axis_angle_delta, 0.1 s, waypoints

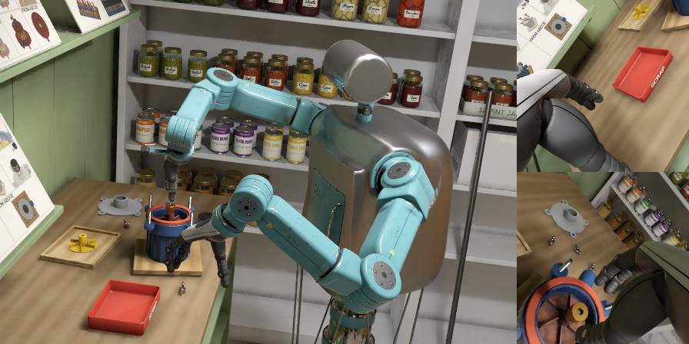R 484 -189 1067, 0 0 -100, -20 -98 0, 54, tips 15 12 124, 24 81 126, 7 81 126. L 529 291 1090, 0 0 -100, -71 71 0, 96, tips 15 12 123, 21 -106 124, 4 -106 125. Base. Camera 861 1459 1760, -33 -88 -35, -94 31 9

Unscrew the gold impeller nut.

right position: 0.1 0.1 -1.2; gripper: 4.8; thumb: 0.0 0.6 0.0; index: 0.0 -0.5 0.0; middle: 0.0 -0.5 0.0
left position: 0.0 0.0 0.1; rotation: -0.12 0.91 -0.39 0.1
base: 0.0 0.1 0.0
